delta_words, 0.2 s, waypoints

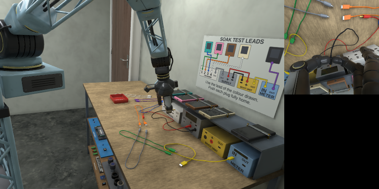R 159 363 857, 24 96 11, -5 -10 99, 3, tips 0 -16 158, 30 95 176, 0 10 161, -30 95 176. Base. Camera 489, 2 32 95, 100 -7 0

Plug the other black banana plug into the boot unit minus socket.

R right 13 down 6 near 23 ccw 11 tipleft 1 close 3t500513492i500500500m500481488r500501500 B500500500
